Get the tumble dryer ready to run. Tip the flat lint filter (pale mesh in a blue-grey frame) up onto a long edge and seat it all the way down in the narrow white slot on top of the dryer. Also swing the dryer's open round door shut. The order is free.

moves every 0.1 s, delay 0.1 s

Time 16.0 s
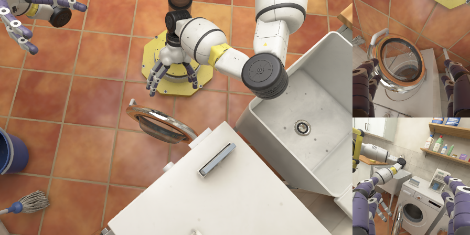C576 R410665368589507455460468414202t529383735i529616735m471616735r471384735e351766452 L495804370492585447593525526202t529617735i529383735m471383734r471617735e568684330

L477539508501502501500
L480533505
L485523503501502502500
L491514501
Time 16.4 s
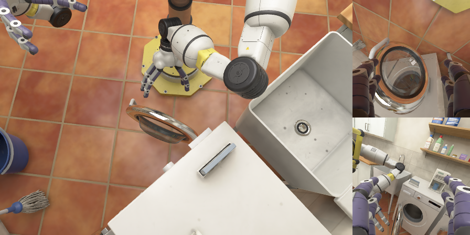C576 R410665368589507455460468414202t529383735i529616735m471616735r471384735e351766452 L486819373491584447593526525202t529617735i529383735m471383734r471617735e559695334

L496506500
L499501499
hold
hold
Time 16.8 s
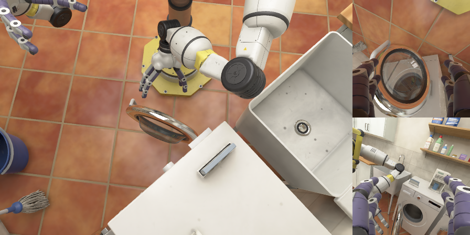C576 R410665368589507455460468414202t529383735i529616735m471616735r471384735e351766453 L485820373490585448593527524202t529617735i529383735m471383734r471617735e559695334

L498500495
L495500488
L490500478e507494497
L486500471500498500500
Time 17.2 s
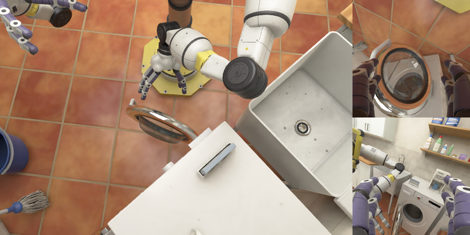C576 R410665368589507455460468414202t529383735i529616735m471616735r471384735e351766453 L482820366490585448593526525202t529617735i529383735m471383734r471617735e560694333

L482500466501496500500
L479499465501495500500
L479499464500494501500m500499500
L480499465500494501500m500499500
